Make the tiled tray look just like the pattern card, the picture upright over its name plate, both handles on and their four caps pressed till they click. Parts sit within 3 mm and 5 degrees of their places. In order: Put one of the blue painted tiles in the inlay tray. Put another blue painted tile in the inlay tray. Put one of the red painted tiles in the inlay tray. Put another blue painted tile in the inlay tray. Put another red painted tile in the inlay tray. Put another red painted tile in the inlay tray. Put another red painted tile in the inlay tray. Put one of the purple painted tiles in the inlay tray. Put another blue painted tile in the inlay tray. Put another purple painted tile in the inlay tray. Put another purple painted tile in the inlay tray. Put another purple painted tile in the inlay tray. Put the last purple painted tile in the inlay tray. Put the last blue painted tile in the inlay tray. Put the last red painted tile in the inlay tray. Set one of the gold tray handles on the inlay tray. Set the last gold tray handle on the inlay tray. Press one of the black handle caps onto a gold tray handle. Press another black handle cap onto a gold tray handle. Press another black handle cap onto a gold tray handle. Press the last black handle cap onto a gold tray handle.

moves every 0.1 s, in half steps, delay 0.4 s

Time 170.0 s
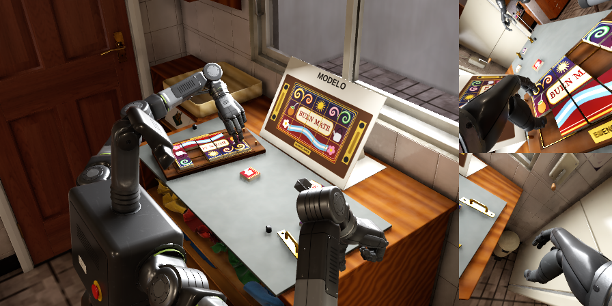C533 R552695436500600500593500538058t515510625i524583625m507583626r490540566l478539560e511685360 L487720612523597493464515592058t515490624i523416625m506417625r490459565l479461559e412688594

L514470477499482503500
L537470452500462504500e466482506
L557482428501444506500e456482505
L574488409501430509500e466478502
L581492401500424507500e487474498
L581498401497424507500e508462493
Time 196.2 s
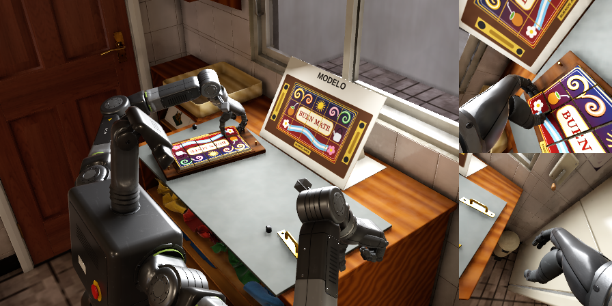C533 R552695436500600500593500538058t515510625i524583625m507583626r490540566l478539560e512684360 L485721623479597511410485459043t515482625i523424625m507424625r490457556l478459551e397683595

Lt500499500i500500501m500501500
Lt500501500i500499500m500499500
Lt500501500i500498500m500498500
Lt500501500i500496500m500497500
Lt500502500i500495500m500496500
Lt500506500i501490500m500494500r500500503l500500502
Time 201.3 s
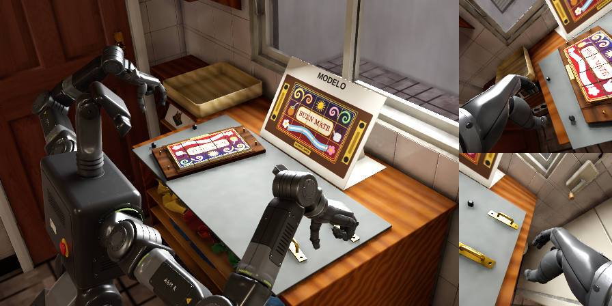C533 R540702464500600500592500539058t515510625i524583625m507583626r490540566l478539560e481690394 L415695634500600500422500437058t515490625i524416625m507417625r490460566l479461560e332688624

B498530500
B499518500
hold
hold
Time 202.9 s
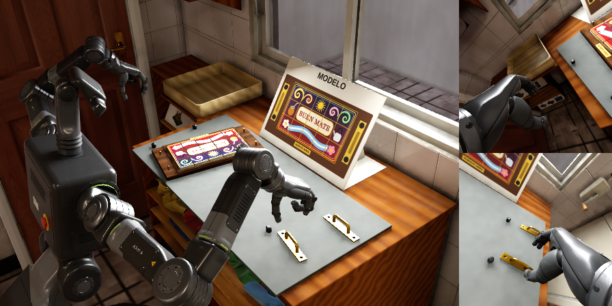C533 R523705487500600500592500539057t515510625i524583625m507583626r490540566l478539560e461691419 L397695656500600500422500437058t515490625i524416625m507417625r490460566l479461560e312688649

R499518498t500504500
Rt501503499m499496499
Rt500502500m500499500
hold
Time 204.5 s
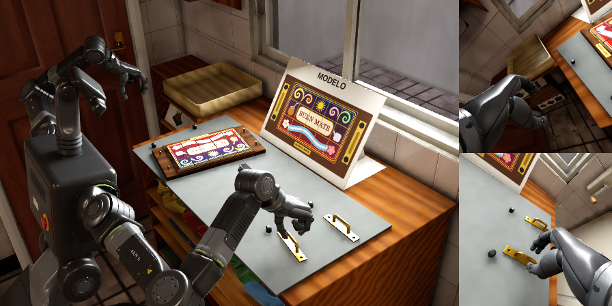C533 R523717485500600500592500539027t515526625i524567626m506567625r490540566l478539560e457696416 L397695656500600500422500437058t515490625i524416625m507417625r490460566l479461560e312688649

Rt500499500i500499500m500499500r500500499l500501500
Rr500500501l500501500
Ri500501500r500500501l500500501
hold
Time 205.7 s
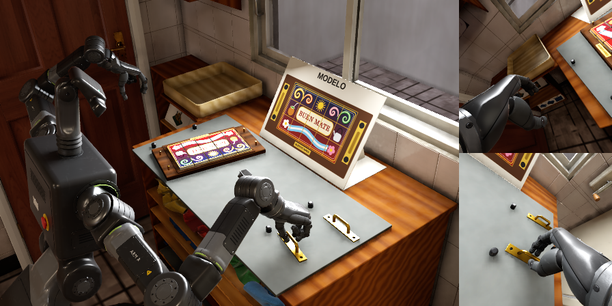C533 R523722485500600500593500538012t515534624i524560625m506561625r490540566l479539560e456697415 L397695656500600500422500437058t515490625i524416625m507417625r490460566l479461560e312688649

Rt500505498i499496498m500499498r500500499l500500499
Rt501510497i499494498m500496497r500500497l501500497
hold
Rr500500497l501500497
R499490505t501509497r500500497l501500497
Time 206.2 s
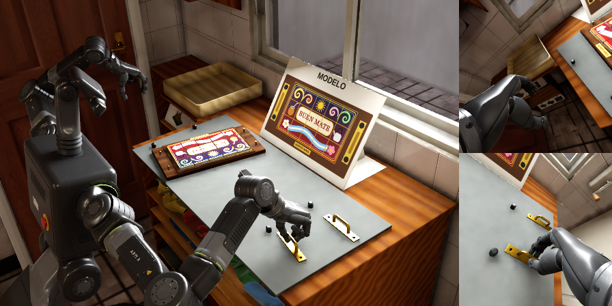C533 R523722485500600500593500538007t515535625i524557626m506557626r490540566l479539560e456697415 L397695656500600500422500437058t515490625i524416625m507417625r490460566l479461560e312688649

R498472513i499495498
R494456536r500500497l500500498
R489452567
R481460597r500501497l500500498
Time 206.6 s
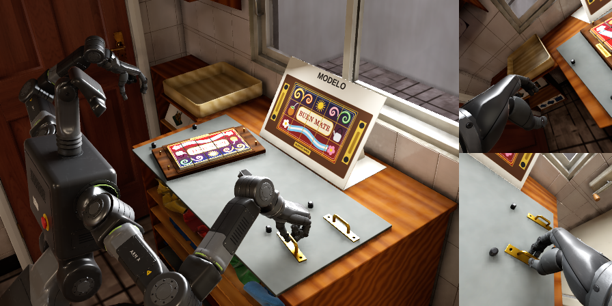C533 R523722485500600500593500538005t515536624i524556625m507557625r490540562l479539556e456697415 L397695656500600500422500437058t515490625i524416625m507417625r490460566l479461560e312688649

R479472617e556438560
R478482627
R478484632r499501498l500501499
R476488635
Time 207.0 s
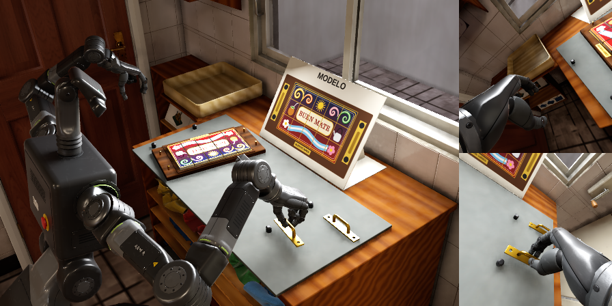C533 R521714495500600500593500538005t515536624i524556625m507557625r490540559l479539554e461692419 L397695656500600500422500437058t515490625i524416625m507417625r490460566l479461560e312688649

R477488633e549442601
R476490631r500502499l500501499e541446608
R477488633e534448619
R476488631
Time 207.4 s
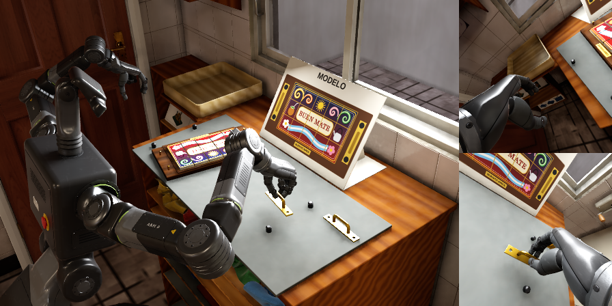C533 R517711518500600499593500538005t515536624i524556625m507557625r490541557l479540552e473679434 L397695657500600500422500437058t515490625i524416625m507417625r490460566l479461560e312688649

R477488630
R477488633
R477488630
R476488631e488480628
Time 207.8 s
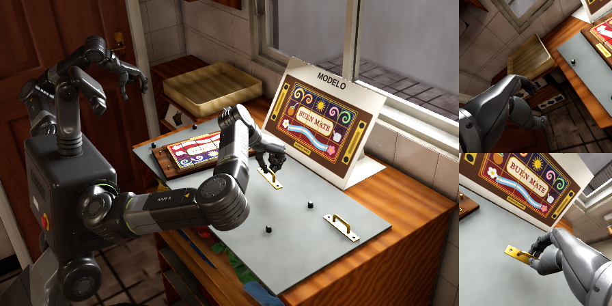C533 R512709548500600499593501538005t515536624i524556625m507557625r490543556l478541551e482668457 L397695657500600500422500437058t515490625i524416625m507417625r490460566l479461560e312688649

R477488630
R478490627
R480492626
R483500615
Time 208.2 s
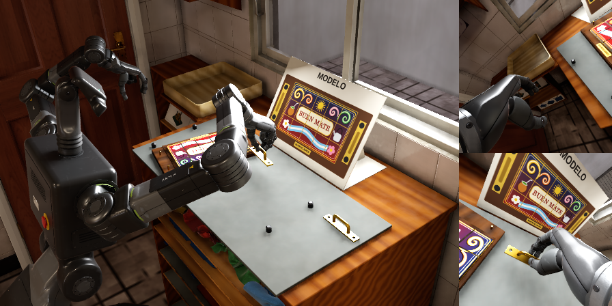C533 R508708573500600499593501538005t515536624i524556625m507557625r490543556l478541551e484663483 L397695657500600500422500437058t515490625i524416625m507417625r490460566l479461560e311688649

R483508601
R487520575
R493526544
R500524516
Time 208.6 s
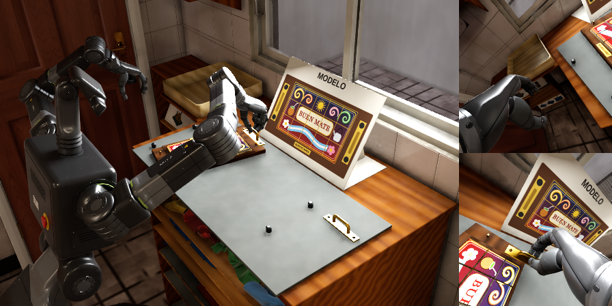C533 R503706603499600499593501538005t515536624i524556625m507557625r490543556l478541551e479661511 L397695657500600500422500437058t515490625i524416625m507417625r490460566l479461560e311688649

R501512502i499496499l500501500
hold
Rt499495502i500501501m500501502r500497510l501498509
Rt499498502i500498501m500498502
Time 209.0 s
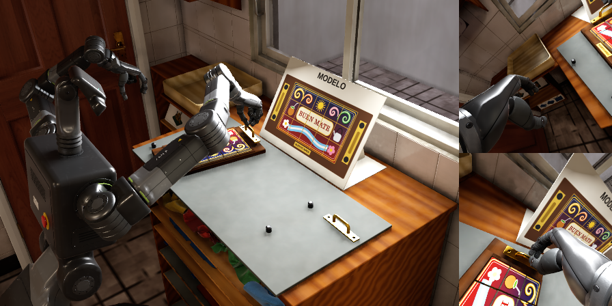C533 R501711617500600499593501538000t516542622i523553624m506554624r490543556l478541551e472666527 L397695657500600500422500437058t515490625i524416625m507417625r490460566l479461560e311688649

Rl501498507
Rt500502501m500497500
Rt500501500i500499500m500499500
Rt501504499i500497499m500498499
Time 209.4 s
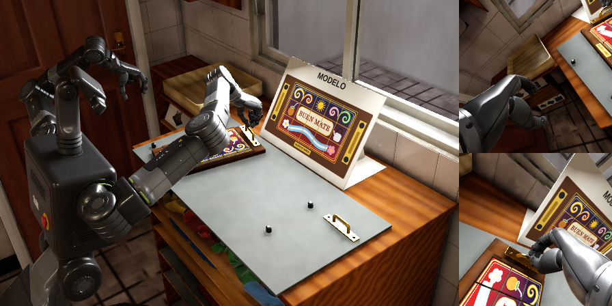C533 R501712617500600500593500538000t516542622i523552625m506553624r490542558l478541553e472667528 L397695657500600500422500437058t515490625i524416625m507417625r490460566l479461560e311688649

R501486490t500500499i500500499m500501499
R505472476t500492500i501507500m500509500
R512464446t500485500i500515500m500513500
R520466416t500485501i500514501m500517501
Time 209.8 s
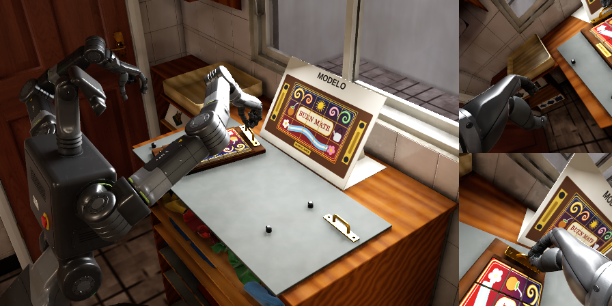C533 R501712617500600500593500538000t515540624i524551626m506551625r490540566l479539560e472667528 L397695657500600500422500437058t515490625i524416625m507417625r490460566l479461560e311688649

R525474390t500490500i500513500m500511500
R528484376i500507500
R530490370
R531492368
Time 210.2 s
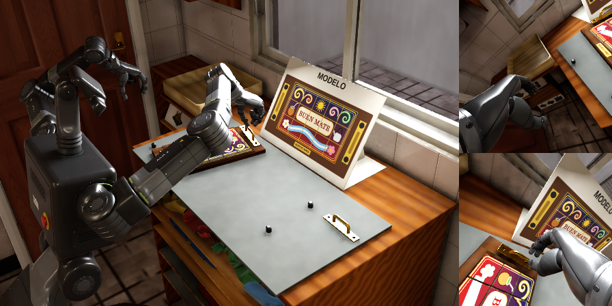C533 R502708613500600500593500538009t515534624i524557625m507559625r490540566l479539560e474664523 L397695657500600500422500437058t515490625i524416625m507417625r490460566l479461560e311688649

R531492368
R530492366
R531492368
R530494370e492518386
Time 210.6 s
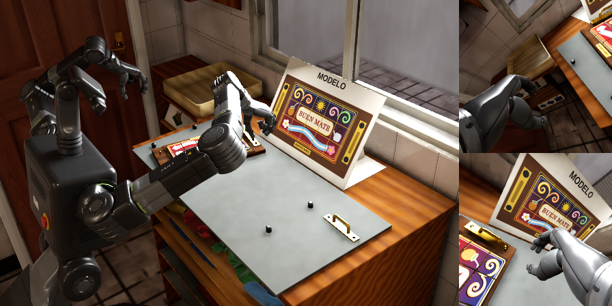C533 R509705586501600500593499538031t515524624i524570625m507570625r490540566l479539560e482661500 L397695657500600500422500437058t515490625i524416625m507417625r490460566l479461560e311688649

R528500379e486520394
R524506392e483526405
R517516420e487528431
R511520449e491520457
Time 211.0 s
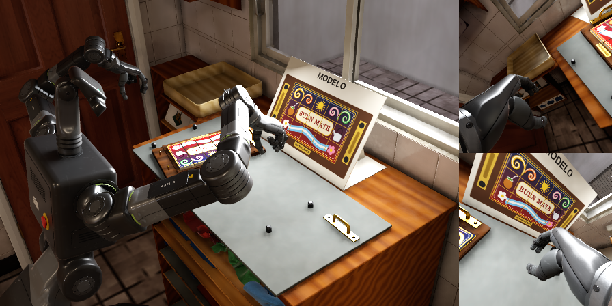C533 R515704560500600500593500538031t515524624i524570625m507570625r490540566l479539560e484664474 L397695657500600500422500437058t515490625i524416625m507417625r490460566l479461560e311688649

R505516474e496514477
Re499508491
hold
hold
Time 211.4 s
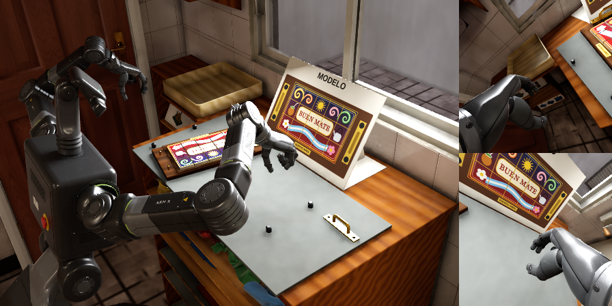C533 R519706540500600500593500538031t515524624i524570625m507570625r490540566l479539560e481669454 L397695657500600500422500437058t515490625i524416625m507417625r490460566l479461560e311688649

hold
hold
hold
hold
hold
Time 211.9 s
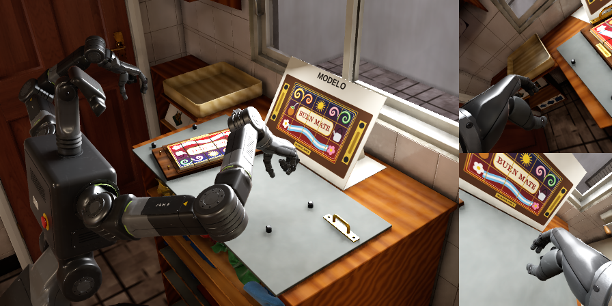C533 R520707538500600500593500538031t515524624i524570625m507570625r490540566l479539560e481671452 L397695657500600500422500437058t515490625i524416625m507417625r490460566l479461560e311688649

R493484497500510500500
R486472497500524500500
R477470500500544500500
R469480502500560500500
R462488502500574500500e503458559
R457496502500580500500e500456567
R457498502500582500500e492446572
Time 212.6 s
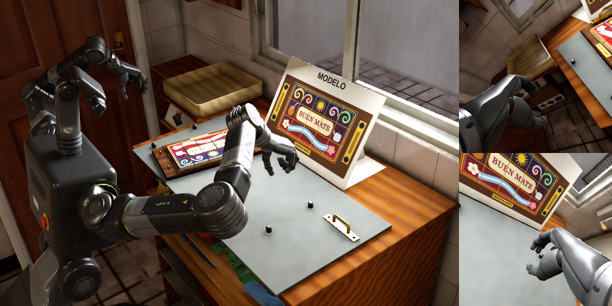C533 R519705538500600500595500530031t515524624i524570625m507570625r490540566l479539560e481669453 L397695657500600500422500437058t515490625i524416625m507417625r490460566l479461560e311688649

R459502501498580501500e478430576
R462504499498574501500e468426571
R467510499500566500500e478452560
R476520498500550500500e493484546
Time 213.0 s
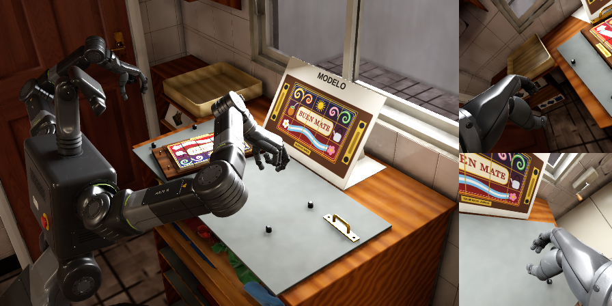C533 R513702538500600500600500490031t515524624i524570625m507570625r490540566l479539560e481661463 L397695657500600500422500437058t515490625i524416625m507417625r490460566l479461560e311688649

R486524499498530501500
R493520497498514501500
hold
hold
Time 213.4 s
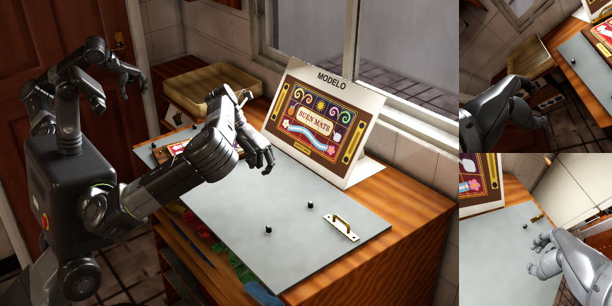C533 R504704539500600501577500436031t515524624i524570625m507570625r490540566l479539560e477649477 L397695657500600500422500437058t515490625i524416625m507417625r490460566l479461560e311688649

hold
hold
R500494516503492501500t500502500i500499500
R501490537504482500500t500506499i499497499m500498499r500501499l500500499
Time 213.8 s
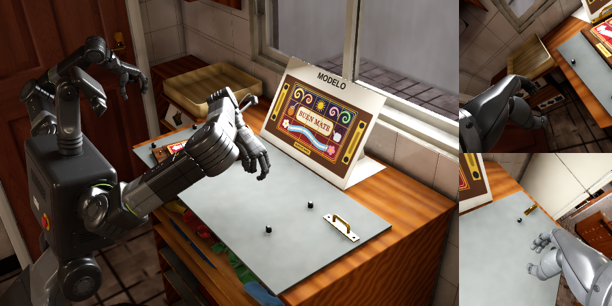C533 R502708539500600500567500426031t515524624i524570625m507570625r490540566l479539560e477649481 L397695657500600500422500437058t515490625i524416625m507417625r490460566l479461560e312688649

R498488564503468498500t500501500i500499500m499500500r500500501l500500499
R497492585504458495500t500504500i500498500m500498500r500500499
R496496607505448497500t501507498i500497499m500496499r500500497l500500497
R496496614508444498500t500499500i500499500m500499500r500500501l500500501e495502559
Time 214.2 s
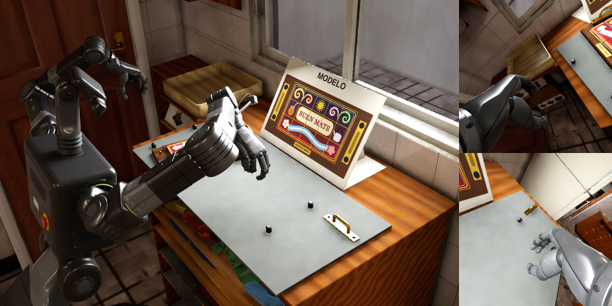C533 R502707540500600500568500427031t515524624i524570625m507570625r490540566l479539560e477649481 L397695657500600500422500437058t515490625i524416625m507417625r490460566l479461560e312688649

R497498620508442498500m500500501r500500502
R497496620510442497500i500502501r500500502l500500502
R498498625509440499500
R498496622509440499500
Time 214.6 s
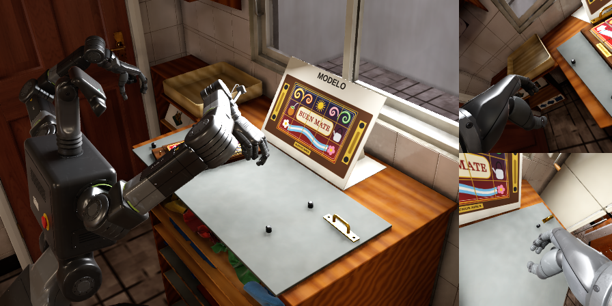C533 R502706557501600503586501448023t515530624i524567625m506567625r490540564l479539558e477649490 L397695657500600500422500437058t515490625i524416625m507417625r490460566l479461560e312688649

R499500619509442499500
R499502612510444501500
R499506600510450501500
R500512586507458500500
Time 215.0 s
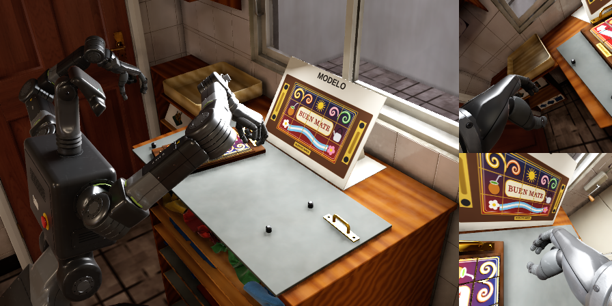C533 R501705583499600508599502487026t515527624i524568625m506568626r490540566l478539560e476652503 L397695657500600500422500437058t515490625i524416625m507417625r490460566l479461560e311688649

R499518561507470500500
R500520535504482500500
R501514513503492501500
hold
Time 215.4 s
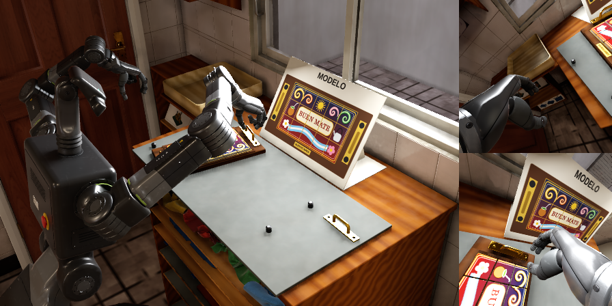C533 R501706607495599511597502526026t515526624i524568625m506568626r490540566l478539560e476659514 L397695657500600500422500437058t515490625i524416625m507417625r490460566l479461560e311688649

hold
R498498497502500499500
hold
hold
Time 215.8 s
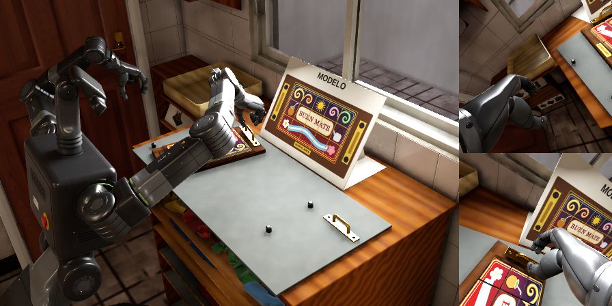C533 R501710616493599512592502540026t515526624i524568625m506568626r490540566l478539560e476664520 L397695657500600500422500437058t515490625i524416625m507417625r490460566l479461560e311688649

R502510496i500499500m500499500
R501520495498500501500t500504499i500497499m500497499r500500499l501500499
R500528496t500501501i500498500m500497500r500501500l501500500
R500522496t500501500i500499500m500499500r500501500
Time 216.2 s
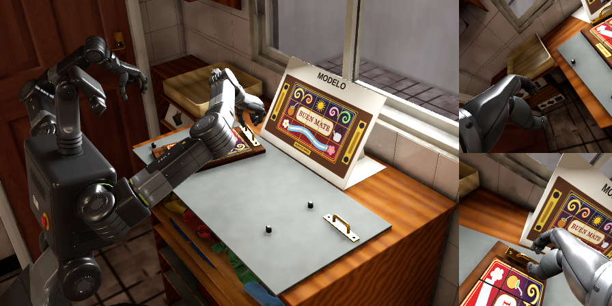C533 R501710616492599513591502541026t515526624i524568625m506568626r490540566l478539560e476664520 L397695657500600500422500437058t515490625i524416625m507417625r490460566l479461560e311688649

R500512496t500504499i500498499m500498499r500500499l500500499
R500502496500498500500t500501500i500499500m500499500r500499500l499500500
Rt500504500i500498500m500497500r500500499l500500499
R499498498500500500500t501507499i500497500m500496499r500500497l500500498
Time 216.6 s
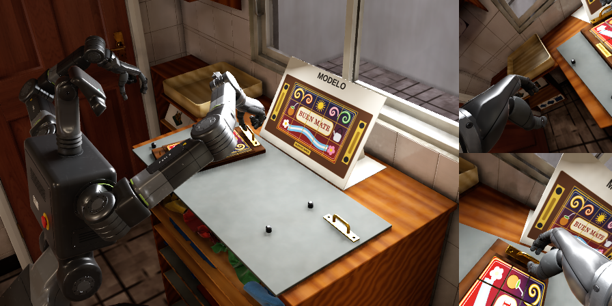C533 R501714616492599512591502541022t515528624i524566625m506565625r490540565l479539559e476666520 L397695657500600500422500437058t515490625i524416625m507417625r490460566l479461560e311688649

Rt500499500i500500501m500501500r500500501l501500501
Rt500501501i500497501m500496501
R499498498t499500501i500496500m500497501l500500502
R497498499i500493499m500495500
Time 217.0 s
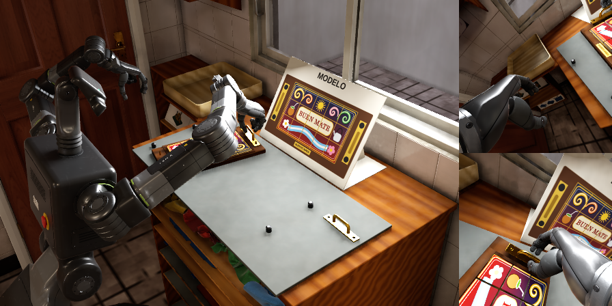C533 R501716616492599512591502541019t515530624i524564625m506564625r490540565l478539559e477666519 L397695657500600500422500437058t515490625i524416625m507417625r490460566l479461560e311688649

Rt500505500i500494500m500494500
Ri500495500m500495500
Rt500502500i500495500m500494500
Rt500503499i500498499m500498499
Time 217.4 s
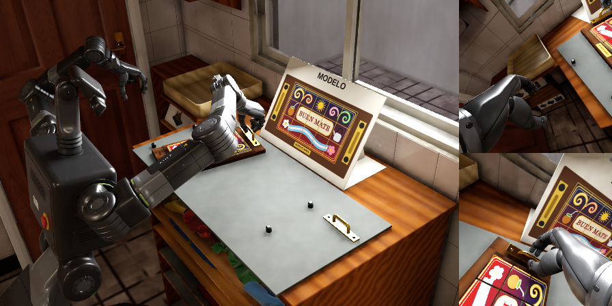C533 R501716616492599512591502541015t515532624i524562626m506561626r490540566l479539560e477666520 L397695657500600500422500437058t515490625i524416625m507417625r490460566l479461560e311688649

Rt501508497i499497498m500497497r500500498l500500498
Rt501513496i499496498m499496497r500500497l501500497
Rt501511496
Rt501510497r500500497l501501497
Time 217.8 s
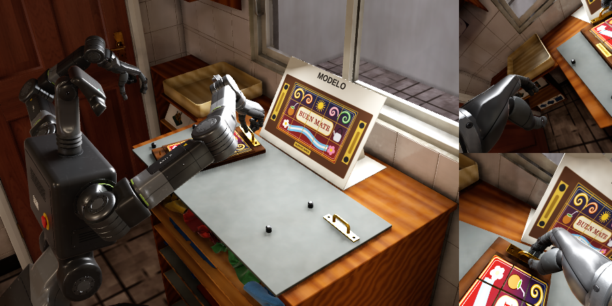C533 R501716616492599512591502541006t515534625i524555626m506555626r490540566l479539560e477666520 L397695657500600500422500437058t515490625i524416625m507417625r490460566l479461560e311688649

Rr500500497
R501496497499502498500m500494497r500500497l500500498
R499494498496502498500r500500497l500500498
R497492499496502498500
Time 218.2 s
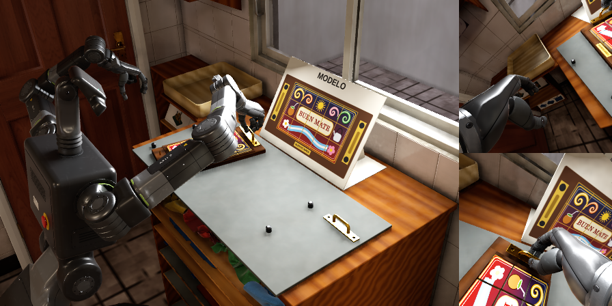C533 R501716616492599512591502541005t515536624i524556625m506556625r490540564l479539557e477666520 L397695657500600500422500437058t515490625i524416625m507417625r490460566l479461560e311688649

R497490499496500498500r500501497l500501498
R497490499495500496500
R497490499495502496500
R497492499495502496500m500495498r499501499l500501498
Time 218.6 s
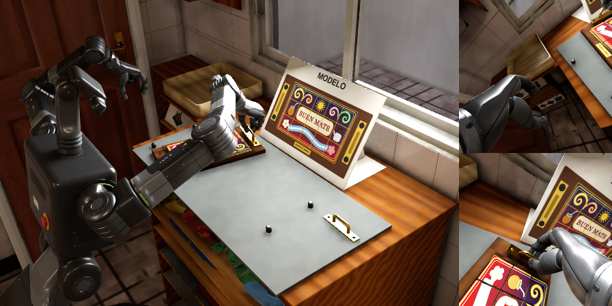C533 R501716616493599511591502540005t515536624i524556625m506555625r490540561l479540555e476666521 L397695657500600500422500437058t515490625i524416625m507417625r490460566l479461560e311688649

R499490498495502496500
R499490498495500496500
R499490498496500498500i498495498r500501499
R497492499496502498500
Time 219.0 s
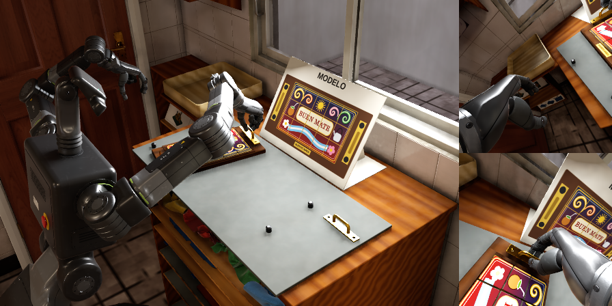C533 R500715617495600508592501540005t515536624i524555625m506555625r491541558l479541553e474665523 L397695657500600500422500437058t515490625i524416625m507417625r490460566l479461560e311688649

R498492501495502496500
R498492501495502496500
R499492498493502497500
R498492497
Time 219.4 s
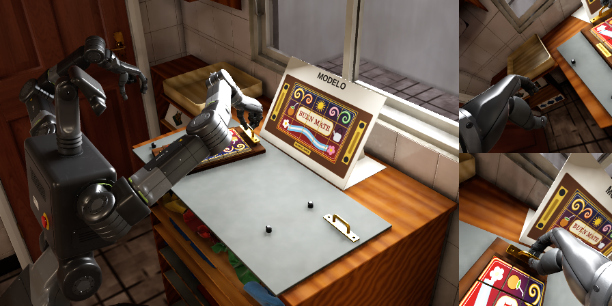C533 R500714617497600505592501539005t515536624i524555625m507555626r490542557l478541551e473665525 L397695657500600500422500437058t515490625i524416625m507417625r490460566l479461560e311688649

hold
hold
hold
hold
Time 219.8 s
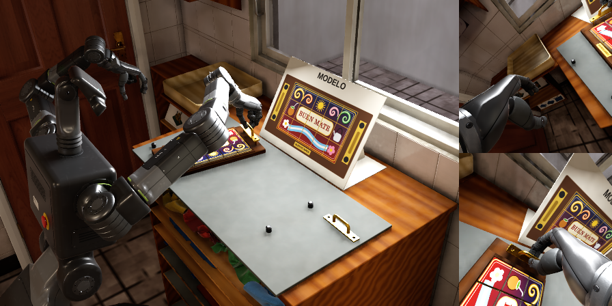C533 R500713617500600501593500537005t515536624i523555625m507555626r490542556l478541551e471664527 L397695657500600500422500437058t515490625i524416625m507417625r490460566l479461560e311688649

R499498498
R501502497500498500500
R502506499
R503506498501498502500
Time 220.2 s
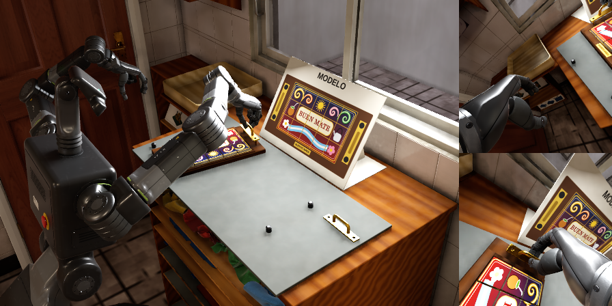C533 R500712617500600500593500537005t515536624i523555625m507555626r490542556l478541551e470664528 L397695657500600500422500437058t515490625i524416625m507417625r490460566l479461560e311688649

R501504497
R500502496
R498502497
R498502497
R499504498
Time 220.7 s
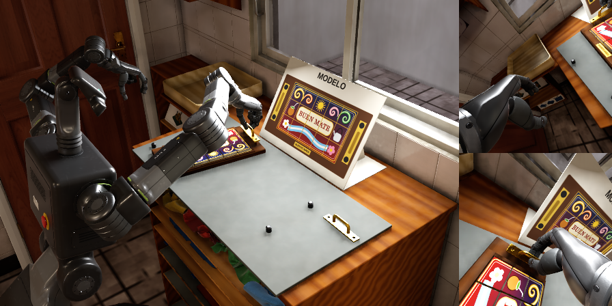C533 R501714618500600500592500538005t515536624i523555625m507555626r490542556l478541551e471665528 L397695657500600500422500437058t515490625i524416625m507417625r490460566l479461560e311688649

R499506498
R501508497
R498508497
R500508496
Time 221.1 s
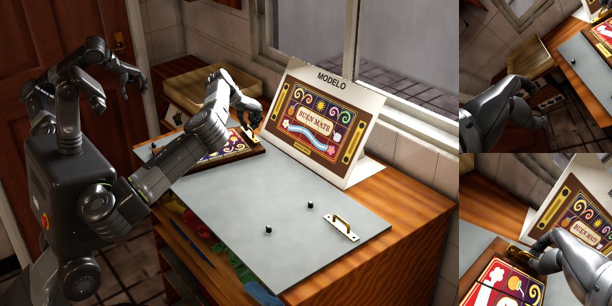C533 R501715617499600500592501539005t515536624i523555625m507555626r490542556l478541551e471665528 L397695657500600500422500437058t515490625i524416625m507417625r490460566l479461560e311688649

R498504497
hold
hold
R499498498t501508498i500496499r500501500
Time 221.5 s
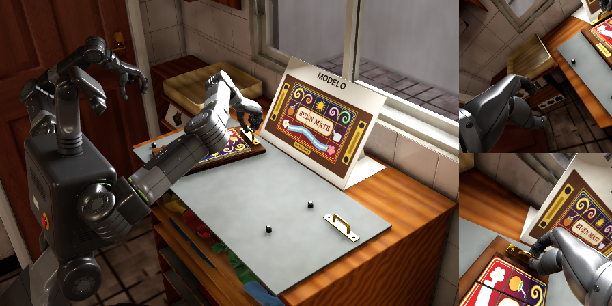C533 R501717617499600500592501539005t515536624i523555625m507555626r490542556l478541551e472666528 L397695657500600500422500437058t515490625i524416625m507417625r490460566l479461560e311688649

Rt500503499i500499499m500498499
R501496497t500499500i500501500m500501500r500499500
Rt500499500r500499500
Rt500498500i500502500m500502500
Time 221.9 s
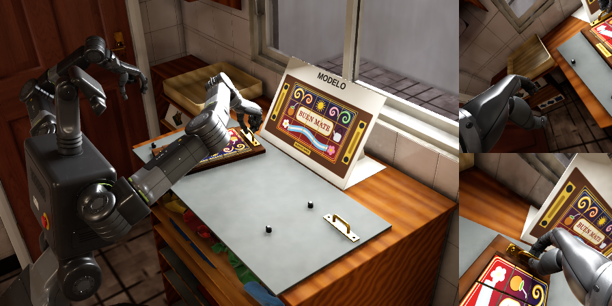C533 R501718617499600500592501539005t515536624i523555625m507555626r490542556l478541551e472666528 L397695657500600500422500437058t515490625i524416625m507417625r490460566l479461560e311688649

Rt500498500i500502500m500502500
Rt500495500i500506500m500506500r500500501l500500501
Rt500493500i500508500m500509500r500500503l500499503
Rt500495500i500507500r500499503l501497504
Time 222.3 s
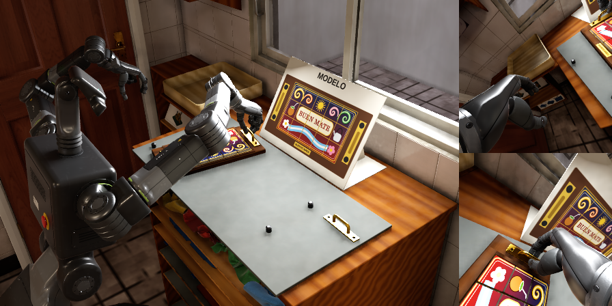C533 R501718618499600500592501539008t515534624i523557625m507557626r490542556l478541551e472667528 L397695657500600500422500437058t515490625i524416625m507417625r490460566l479461560e311688649

Rr500499507l501498505
Rm499501500l500499503
Rl500500502
Rr500500502l500500502
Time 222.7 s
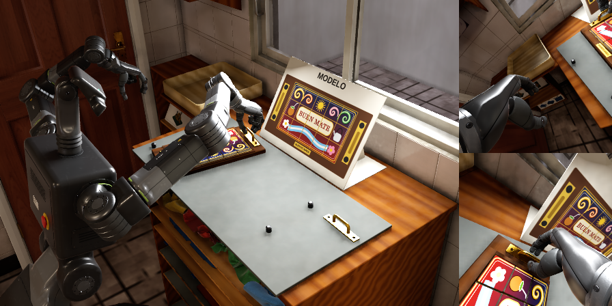C533 R501718617499600500592501539021t515528624i523564625m507564626r490542558l478541553e472666528 L397695657500600500422500437058t515490625i524416625m507417625r490460566l479461560e311688649

R498496497r500500502
R498492497l501500502
hold
Rl500500501
hold
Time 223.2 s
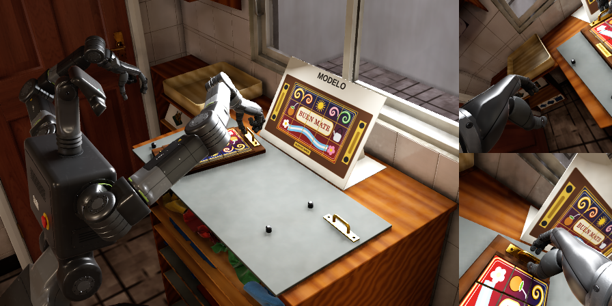C533 R501718617499600500592501539025t515527624i523566625m506567626r490541564l478539557e472666528 L397695657500600500422500437058t515490625i524416625m507417625r490460566l479461560e311688649

hold
R505486485t500499500i500501500m500501499
R514474468
R528470441500498500500m500501500e520474448
R539476416500496500500
R548486397500496500500
